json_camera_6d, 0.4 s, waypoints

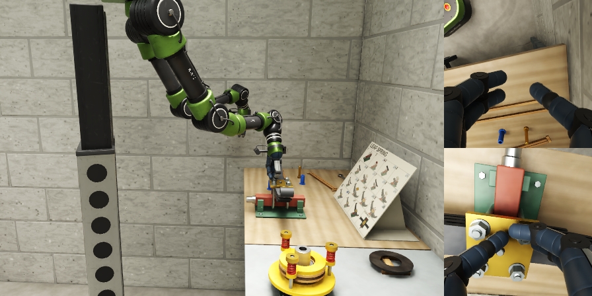R 212 121 1470, -1 96 26, -18 -26 95, 12, tips 0 -19 144, 12 -1 138, -12 21 146. L 111 -77 1934, -2 98 20, 37 -18 91, 25, tips 0 22 146, 12 -21 146, -12 -21 146. Base. Camera 1435, 1 -97 -23
{"right": {"position": [0.212, 0.121, 1.470], "rotation": [-0.983, 0.039, -0.179, -0.183, -0.260, 0.948], "gripper": 0.012, "thumb": [0.000, -0.019, 0.144], "index": [0.012, -0.001, 0.138], "middle": [-0.012, 0.021, 0.146]}, "left": {"position": [0.111, -0.077, 1.934], "rotation": [-0.931, -0.087, 0.356, 0.366, -0.179, 0.913], "gripper": 0.025, "thumb": [0.000, 0.022, 0.146], "index": [0.012, -0.021, 0.146], "middle": [-0.012, -0.021, 0.146]}, "base": [0.000, 0.000, 0.000]}

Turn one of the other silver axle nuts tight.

{"right": {"position": [0.213, 0.114, 1.474], "rotation": [-0.983, 0.040, -0.177, -0.182, -0.263, 0.948], "gripper": 0.035, "thumb": [0.000, -0.023, 0.146], "index": [0.012, 0.036, 0.149], "middle": [-0.012, 0.021, 0.147]}, "left": {"position": [0.112, -0.076, 1.937], "rotation": [-0.931, -0.087, 0.356, 0.366, -0.179, 0.913], "gripper": 0.025, "thumb": [0.000, 0.022, 0.145], "index": [0.012, -0.021, 0.146], "middle": [-0.012, -0.021, 0.146]}, "base": [0.000, 0.000, 0.001]}
